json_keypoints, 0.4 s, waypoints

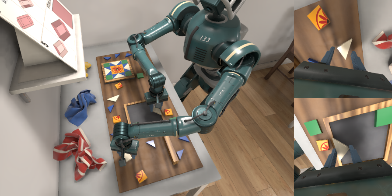R 375 97 63, 0 0 -100, 99 -15 0, 39. L 605 267 46, -1 0 -100, 80 -60 -1, 53. Base. Camera 652 602 842, -26 -58 -77, -91 42 -1
{"right": {"points": [375.2, 97.0, 182.6, 345.5, 101.7, 62.6, 404.3, 93.0, 62.5]}, "left": {"points": [605.4, 267.4, 165.8, 633.7, 245.7, 45.6, 575.4, 289.2, 46.1]}, "base": [0.0, 0.0, 0.000]}

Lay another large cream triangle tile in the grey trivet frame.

{"right": {"points": [375.0, 94.1, 172.9, 350.1, 98.0, 53.0, 399.1, 90.8, 52.8]}, "left": {"points": [605.3, 267.3, 149.2, 625.5, 251.6, 29.1, 583.2, 283.2, 29.4]}, "base": [-0.2, 0.0, 0.000]}
